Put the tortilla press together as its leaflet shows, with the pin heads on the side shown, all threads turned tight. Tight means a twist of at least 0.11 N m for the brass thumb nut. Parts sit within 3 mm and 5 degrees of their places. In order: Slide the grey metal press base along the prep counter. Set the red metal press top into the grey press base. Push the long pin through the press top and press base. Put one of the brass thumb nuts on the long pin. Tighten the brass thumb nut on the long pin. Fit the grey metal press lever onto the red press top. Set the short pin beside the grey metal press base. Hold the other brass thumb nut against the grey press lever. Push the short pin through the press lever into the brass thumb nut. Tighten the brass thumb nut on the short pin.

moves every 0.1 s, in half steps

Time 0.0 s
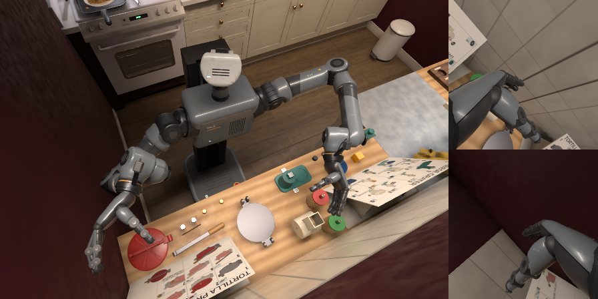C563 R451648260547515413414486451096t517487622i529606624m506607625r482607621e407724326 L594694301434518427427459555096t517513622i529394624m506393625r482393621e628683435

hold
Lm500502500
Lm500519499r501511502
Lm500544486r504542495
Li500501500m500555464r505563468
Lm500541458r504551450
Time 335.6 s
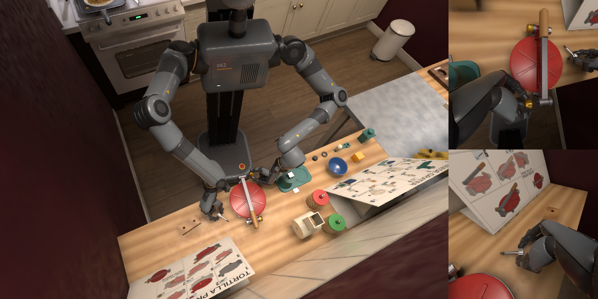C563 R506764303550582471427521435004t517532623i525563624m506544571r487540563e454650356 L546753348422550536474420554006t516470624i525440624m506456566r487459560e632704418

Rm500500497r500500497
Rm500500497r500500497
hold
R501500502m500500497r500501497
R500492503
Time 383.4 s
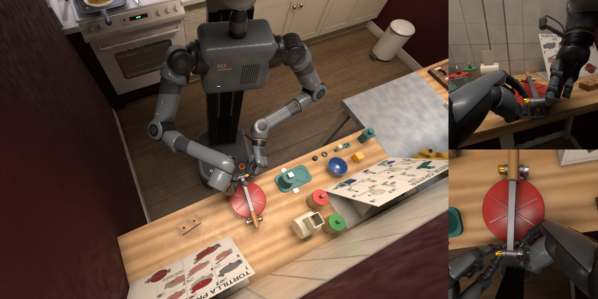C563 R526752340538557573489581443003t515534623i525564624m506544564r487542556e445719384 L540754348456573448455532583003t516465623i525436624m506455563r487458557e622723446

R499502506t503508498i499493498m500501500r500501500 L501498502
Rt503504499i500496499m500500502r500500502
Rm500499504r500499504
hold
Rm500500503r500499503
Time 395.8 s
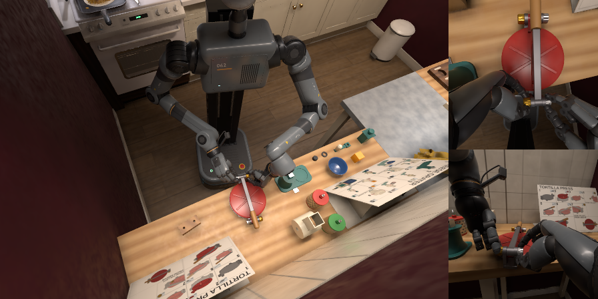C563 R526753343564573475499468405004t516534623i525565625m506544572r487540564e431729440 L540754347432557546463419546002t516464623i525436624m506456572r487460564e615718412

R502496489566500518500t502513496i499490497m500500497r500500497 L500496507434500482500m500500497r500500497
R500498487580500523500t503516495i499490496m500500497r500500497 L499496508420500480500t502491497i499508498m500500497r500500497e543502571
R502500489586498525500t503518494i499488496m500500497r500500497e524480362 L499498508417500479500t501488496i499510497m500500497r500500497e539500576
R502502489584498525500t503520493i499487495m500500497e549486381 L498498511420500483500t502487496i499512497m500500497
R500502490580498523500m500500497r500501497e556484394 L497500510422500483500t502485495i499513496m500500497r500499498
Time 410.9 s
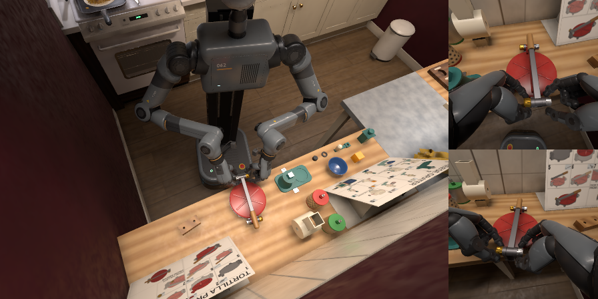C563 R526753342553583515500517401008t517530623i525566625m506543575r487541566e426723411 L540753347441580512456455578007t517469624i525435625m506457575r487460566e619722426

Rt500504500i500497500 Lt500496500
Ri500500499
R500500503t500499500i500498500 Lt501491497i499513496m500500499r500500499
Rt501509497i499487496m500500498r500500499 Lt502482493i498523492m500500497r500500497
Rt502519493i498477492m500500497r500500497 Lt503476489i498529487
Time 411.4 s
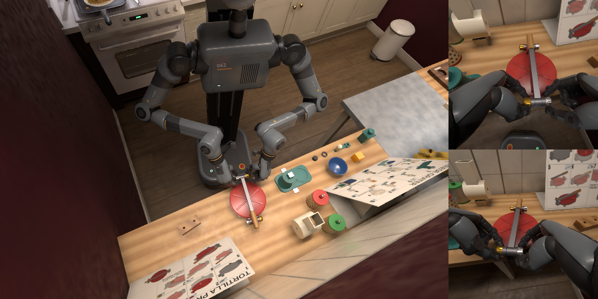C563 R526753342553583515500517401005t517533623i525566625m506543575r487541567e426723411 L540754347441580512456455578003t517465623i525435625m506456574r487460566e619722426

Rt503525490i498472488m500500497 Li498527488m500500497r500500497
Ri498474489m500500497r500500497 Lt505476490m500500497r500500497
R500500500510500503500m500500497r500500497 L501500504490500497500m500500497r500500497
R500500497523500508500m500500497r500500497 L501500504475502494500m500500497r500500497
R500500497533500511500m500500497r500500497 L499498506467502492500
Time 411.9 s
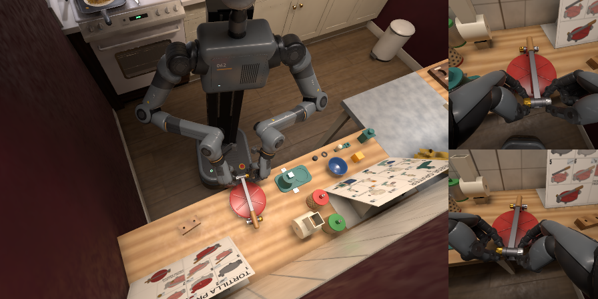C563 R526753342551583521499525403002t515534623i525563625m506544569r487541561e427723407 L540754347442582505455463581002t516465623i525437625m506456569r487460560e620722429

R500500497536500511500 L499500506464500492500m500500497r500499497e510502537
R499500498528500507500t506524490m500500497r500501497 L499498506472500493500
Lm500500497
Li498527488r500499499
Rt507525489m500501498r500501498
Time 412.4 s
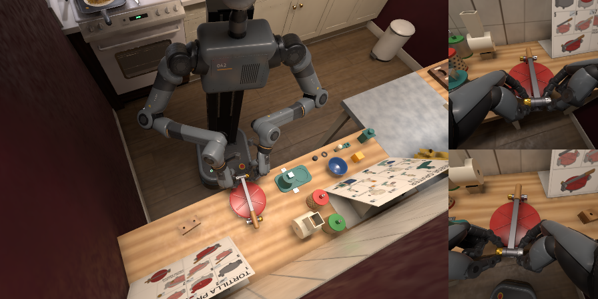C563 R526753341548580536497542409002t514534623i525562624m506544565r487542558e430722400 L540754347446584491454480586002t517464623i525436625m506456565r487458557e621723434

L500498500497500500500m500499499r500499499
hold
Rt505518494i499482494 Lt502483494i498520493
Rt501505499i499495499 Lt501495499i500506499m500501500
Rt500499500i500501500m500500501r500500501 Lt500501500i500499500m500501501
Rt500499500 Lt500501500r500500501
Rt500498500i500501500 Lt500502499i500499499
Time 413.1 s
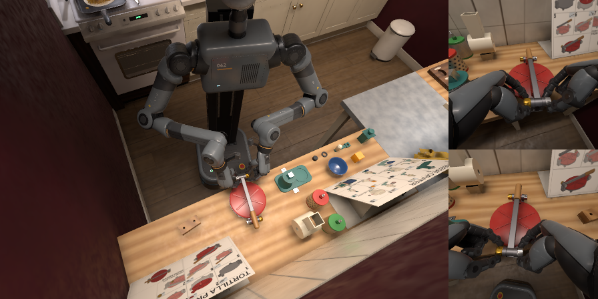C563 R526753342548580536497542409005t514533623i525565625m506545565r486542557e430722400 L540753347446584490454481587005t517466623i525434625m506456565r486458557e621723434

Rt500497500i500501500 Lt500502500i500498500
Rt500491500i500505500m500499502r500499502 Lt500508500i500494500m500500502r500501502
Rt502491500i501507499m500499505r500499505 Lt500510501i500494500m500500506r500501505
Ri501506500m500500506r500499505 Li500497500m500500506r500501505
Ri500501500m500500506r500499506 Li500501500m500500506r500501506
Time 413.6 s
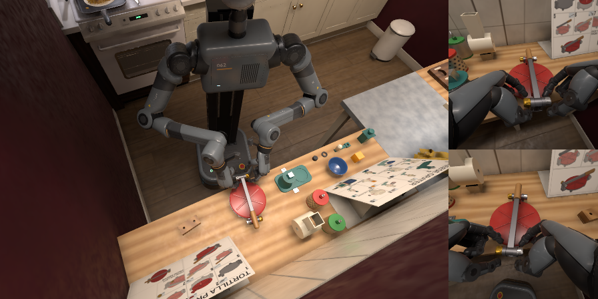C563 R526753342547580536497542409018t516523623i526572624m506544569r487541561e430722400 L540754347446584490454481587017t516476623i526428625m506457570r487459561e621723434

R500498500m500500505r500499505 Lm500500504r500501505
R499494498i500498500 L501496502m500500503
R496486498 L504490502
R492470499 L507478502
R487452500m500500501 L510466503
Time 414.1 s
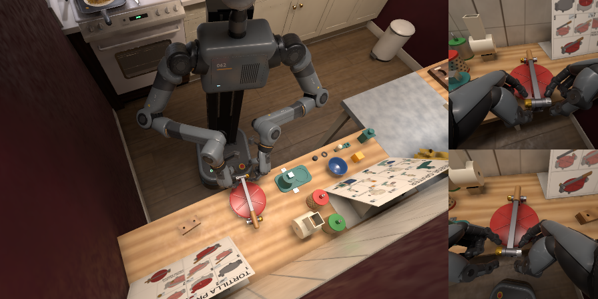C563 R525749341548580536497542409018t516523623i526570625m506544574r487540566e430721400 L541751348446584490454481587018t516477624i526430625m506457574r487460566e622722434

R484436505 L508450504
R479426516e480478487 L508442504
R467424537e470478503 L507452502
R460428550 L503468500
R466448545 L500484500
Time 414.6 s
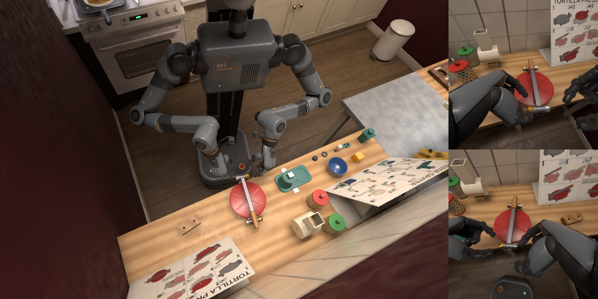C563 R517731348548580535497542409018t516523623i526570625m506544575r487540566e423717400 L543739348446584490454481587018t516477624i526430625m506457574r487460566e624720432

R478468531503498500500e500510520
R491486514e511518514
L502500499
hold
hold
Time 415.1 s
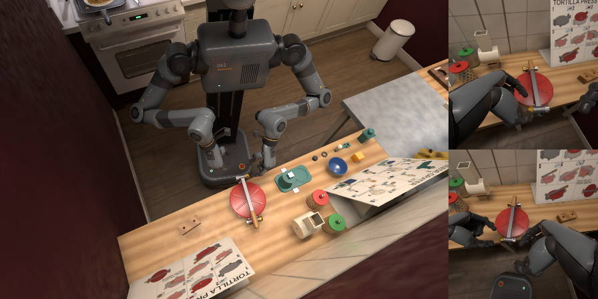C563 R515726352547580537498543410018t516523623i526570625m506544575r487540566e423718403 L543739348446584490454481587018t516477624i526430625m506457574r487460566e624720432

L509512498501494494500
L522526493503486488500
L538546487508476477500e490504483
L547560483508468471500e485506476
L540560483506472475500
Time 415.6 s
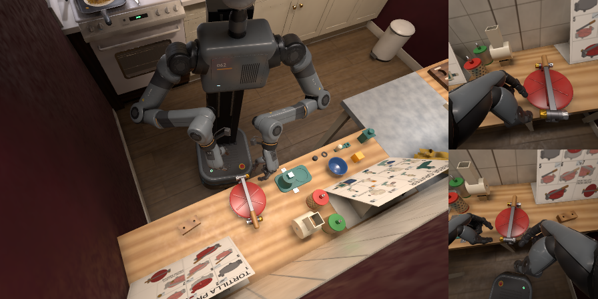C563 R515726352547580537498543410018t516523623i526570625m506544575r487540566e423718403 L551748345461591486438486577018t516477624i526430625m506457574r487460566e621721429

L526552488505482484500
L512544493503490490500
L503538498
L500528500
L500518500
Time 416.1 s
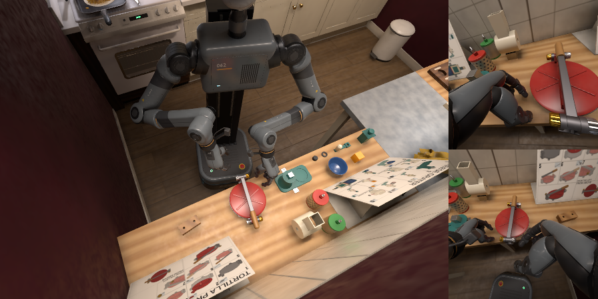C563 R515726352547580537498543410018t516523623i526570625m506544575r487540566e423718403 L555760344470594485430489571018t516477624i526430625m506457574r487460566e618723429

hold
L500504500
hold
hold
hold
L496500498
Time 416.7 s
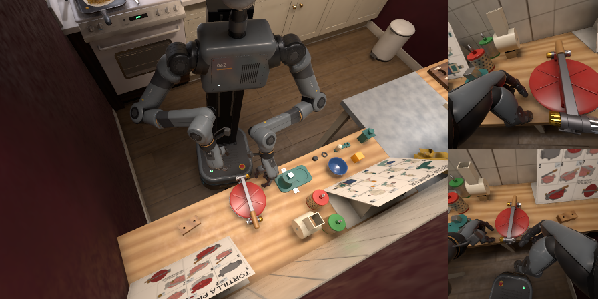C563 R515726352547580537498543410018t516523623i526570625m506544575r487540566e423718403 L555761343470594485430489571018t516477624i526430625m506457574r487460566e618723429

L493502498
L492504496
L492502496
hold
L499500498
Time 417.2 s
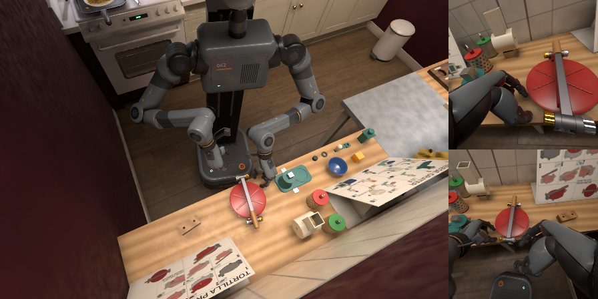C563 R515726352547580537498543410018t516523623i526570625m506544575r487540566e423718403 L553761343470594485430489571018t516477624i526430625m506457574r487460566e617724428

L499500498
L498500497
hold
L499500498
hold
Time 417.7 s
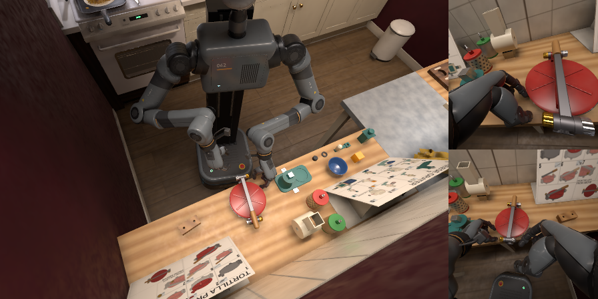C563 R515726352547580537498543410018t516523623i526570625m506544575r487540566e423718403 L553762342470594485430489571018t516477624i526430625m506457574r487460566e616724427

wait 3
L497498500
hold
L498500497i500499499
hold
hold
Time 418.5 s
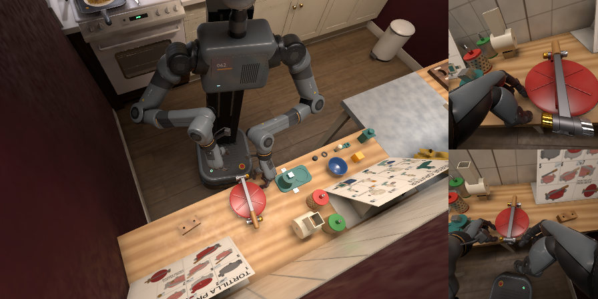C563 R515726352547580537498543410018t516523623i526570625m506544575r487540566e423718403 L552762342470594485430489571017t516477624i526430625m506457574r487460566e616724427

hold
Li500499501
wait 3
L501496502
L502494503
L505490506e510492500
L510484510
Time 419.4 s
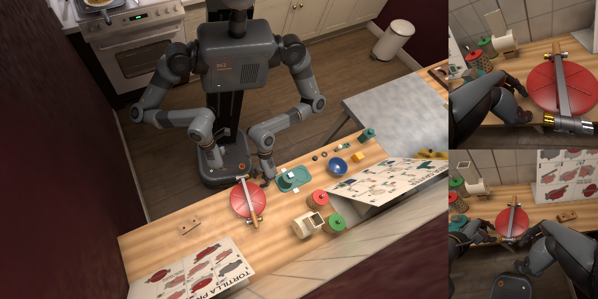C563 R515726352547580537498543410018t516523623i526570625m506544575r487540566e423718403 L553760343470594485430489571018t516477624i526429625m506457574r487460566e617723427

L512472509500500497500
L507460510
L498444514
L491434522
L481430534i500501500e496498488
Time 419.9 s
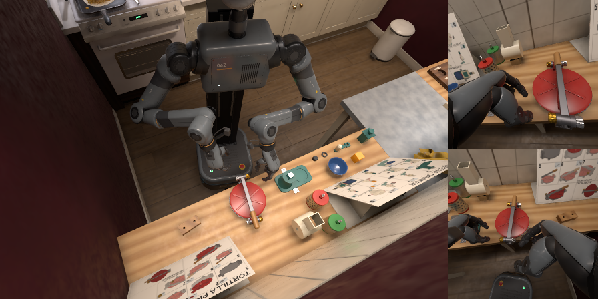C563 R515726352547580537498543410018t516523623i526570625m506544575r487540566e423718403 L554748346471595485430490571018t516477624i526429625m506457574r487460566e618722426

L473430548e491500484
L470432550e484506482
L470438547e479508478
L477452537e480508480
L487470522
